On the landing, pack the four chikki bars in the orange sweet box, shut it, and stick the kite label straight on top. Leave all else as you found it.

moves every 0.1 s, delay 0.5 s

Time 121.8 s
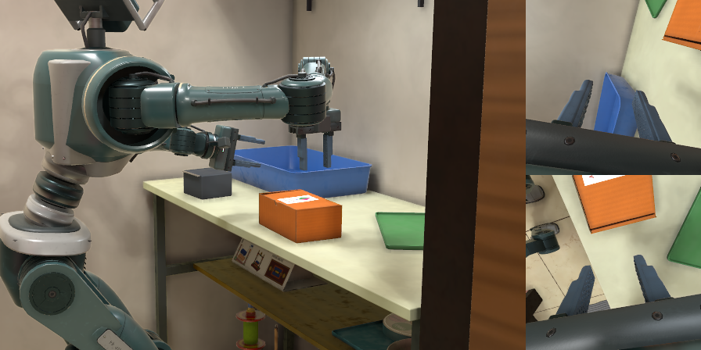C510 R528578684503600502591497542050e516532609 L498580753590521539481598491050e396573784

hold
hold
hold
hold
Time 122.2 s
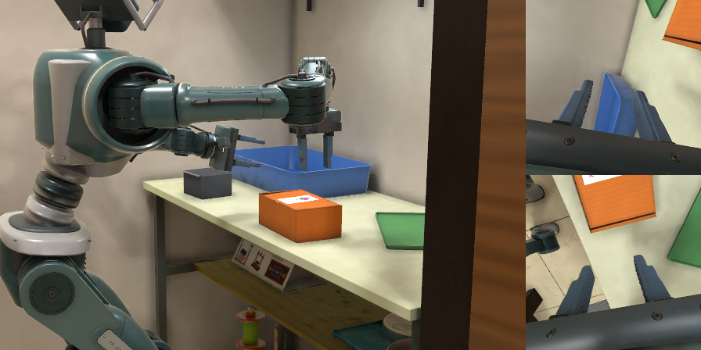C510 R528578684503600502591497542050e516532610 L498580753590521539481598491050e396573784

hold
hold
hold
hold
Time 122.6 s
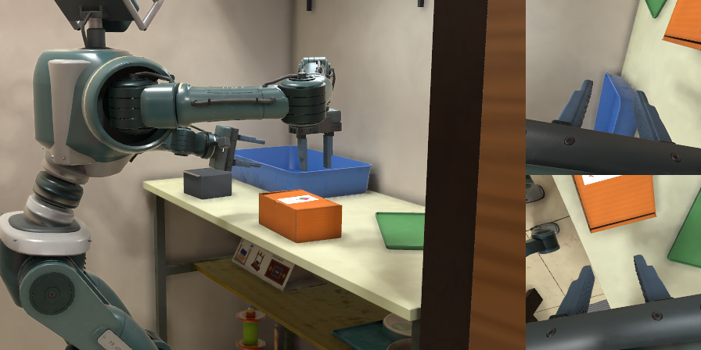C510 R528578684503600502591497542050e516532610 L498580753590521539481598491050e396573784

done
